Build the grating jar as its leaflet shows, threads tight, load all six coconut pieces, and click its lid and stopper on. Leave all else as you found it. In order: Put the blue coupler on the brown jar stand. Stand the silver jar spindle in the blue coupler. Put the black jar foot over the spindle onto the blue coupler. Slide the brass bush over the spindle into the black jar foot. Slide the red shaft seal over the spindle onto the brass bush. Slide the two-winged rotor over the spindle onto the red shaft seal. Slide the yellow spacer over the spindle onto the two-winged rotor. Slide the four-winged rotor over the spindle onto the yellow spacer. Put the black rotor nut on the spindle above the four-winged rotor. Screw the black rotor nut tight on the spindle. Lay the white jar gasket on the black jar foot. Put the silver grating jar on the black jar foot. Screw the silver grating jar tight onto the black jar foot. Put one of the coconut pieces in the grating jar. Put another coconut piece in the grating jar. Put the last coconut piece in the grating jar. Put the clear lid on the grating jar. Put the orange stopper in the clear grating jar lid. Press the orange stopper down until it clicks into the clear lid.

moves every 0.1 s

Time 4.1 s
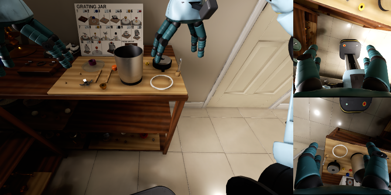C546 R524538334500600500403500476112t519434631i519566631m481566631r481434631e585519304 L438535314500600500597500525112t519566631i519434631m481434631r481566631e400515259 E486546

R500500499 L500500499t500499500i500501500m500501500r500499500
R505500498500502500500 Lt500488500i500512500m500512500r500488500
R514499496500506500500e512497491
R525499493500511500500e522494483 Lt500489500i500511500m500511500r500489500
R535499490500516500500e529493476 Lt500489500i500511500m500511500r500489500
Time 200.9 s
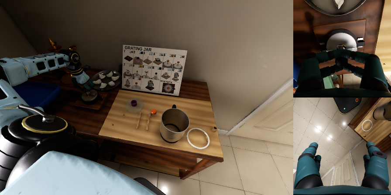C549 R607535258500600500453500588112t519434631i519566631m481566631r481434631e611517191 L411628379500600500594500467000t519502607i519496608m481496608r481507611e398549307 E533549

Lt500497498r500489492
Li500506495
L501499499500511500500
L501499499500527500500
L500499499500531500500
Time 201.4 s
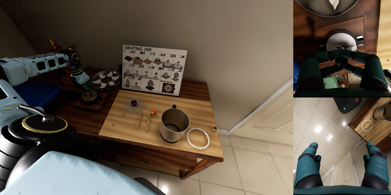C549 R607535258500600500452500588112t519434631i519566631m481566631r481434631e611517191 L411628379500600499588500453000t519502608i519496608m481496608r481506611e398550307 E533549

L500499499i500505496m500506496r500490492
Lt500498498r500491493
hold
hold
L500499499501501500500t500497498r500490492
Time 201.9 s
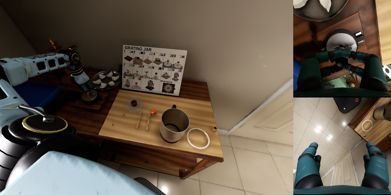C549 R607535258500600500453500588112t519434631i519566631m481566631r481434631e611517191 L411628379500600499581500441000t519502607i519496608m481496608r481506611e398550307 E533549

hold
hold
hold
L501499499500517500500t500498498r500491493
L501499499500531499500
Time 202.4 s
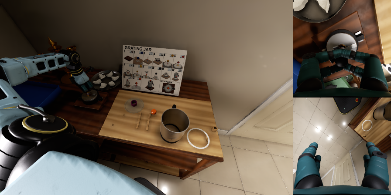C549 R607535258500600500453500588112t519434631i519566631m481566631r481434631e611517191 L411628379499600500575500434000t519502608i519495609m481496608r481506611e398549307 E533549

L501499499500529499500
L500499499500518500500t500497498i500507495r500490492
L500499499500508500500i500508493m500507495r500489491
Li500508494
Lm500506496r500489492
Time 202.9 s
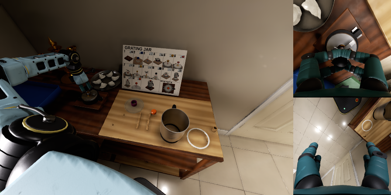C549 R607535258500600500453500588112t519434631i519566631m481566631r481434631e611517191 L411628379500600500560500420000t519502608i519494609m481497608r481507611e398549307 E533549

hold
hold
L500499499500511500500r500490492
L500499499500521500500
L500499499500520500500
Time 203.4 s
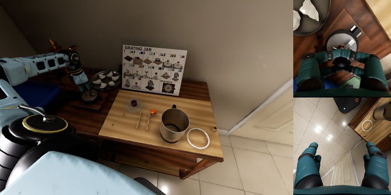C549 R607535258500600500453500588112t519434631i519566631m481566631r481434631e611517191 L411628379500600500549500413000t519502608i519493609m481498608r481505609e398549307 E533549

L501499499500513500500t500498498i500507495m500504497r500493495
hold
Lt500497498i500509494m500505496r500492495
Lt500496497i500510493m500506495r500491494
hold
